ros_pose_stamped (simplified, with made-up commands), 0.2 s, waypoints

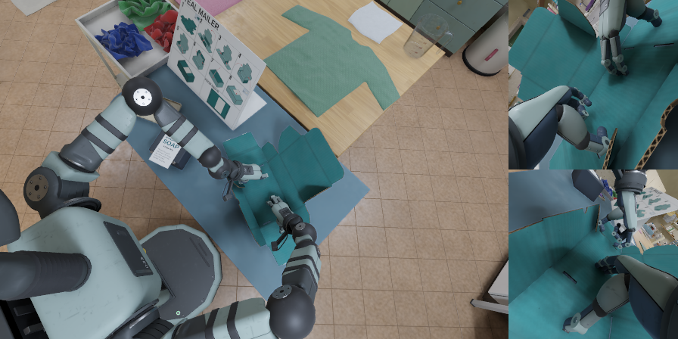R 507 -131 868, -8 3 -100, 27 96 0, 81, tips 13 -17 99, 17 93 101, 1 99 98, -11 99 97. L 523 18 884, 8 -3 -100, -90 42 -9, 28, tips 13 -11 91, 13 -68 91, 5 -36 62, -9 -34 56. Base. Camera 310 -179 1814, 25 23 -94, 79 -61 6
right_pose: {position: {x: 0.5073, y: -0.1306, z: 0.8679}, orientation: {x: -0.134, y: -0.990, z: -0.008, w: 0.039}}
right_gripper: {position: 0.0806}
right_thumb: {thumb_x: 0.0128, thumb_y: -0.0172, thumb_z: 0.0992}
right_index: {index_x: 0.0174, index_y: 0.0929, index_z: 0.1009}
right_middle: {middle_x: 0.0009, middle_y: 0.0987, middle_z: 0.0978}
right_ring: {ring_x: -0.0106, ring_y: 0.0988, ring_z: 0.0974}
left_pose: {position: {x: 0.5229, y: 0.0178, z: 0.8838}, orientation: {x: -0.538, y: 0.842, z: -0.034, w: 0.027}}
left_gripper: {position: 0.0284}
left_thumb: {thumb_x: 0.0127, thumb_y: -0.0112, thumb_z: 0.0906}
left_index: {index_x: 0.0130, index_y: -0.0681, index_z: 0.0913}
left_middle: {middle_x: 0.0049, middle_y: -0.0364, middle_z: 0.0623}
left_ring: {ring_x: -0.0087, ring_y: -0.0335, ring_z: 0.0557}
base: {forward: 0.0000, left: 0.0000, turn_left: 0.000}

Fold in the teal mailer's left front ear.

right_pose: {position: {x: 0.5016, y: -0.1341, z: 0.8494}, orientation: {x: -0.133, y: -0.990, z: 0.004, w: 0.054}}
right_thumb: {thumb_x: 0.0127, thumb_y: -0.0069, thumb_z: 0.1025}
right_index: {index_x: 0.0174, index_y: 0.0893, index_z: 0.1020}
right_middle: {middle_x: 0.0035, middle_y: 0.0928, middle_z: 0.1018}
right_ring: {ring_x: -0.0105, ring_y: 0.0988, ring_z: 0.0974}
left_pose: {position: {x: 0.5285, y: 0.0215, z: 0.8862}, orientation: {x: -0.538, y: 0.842, z: -0.033, w: 0.026}}
left_thumb: {thumb_x: 0.0137, thumb_y: -0.0102, thumb_z: 0.0906}
left_index: {index_x: 0.0130, index_y: -0.0685, index_z: 0.0914}
left_middle: {middle_x: 0.0048, middle_y: -0.0364, middle_z: 0.0628}
left_ring: {ring_x: -0.0087, ring_y: -0.0335, ring_z: 0.0558}
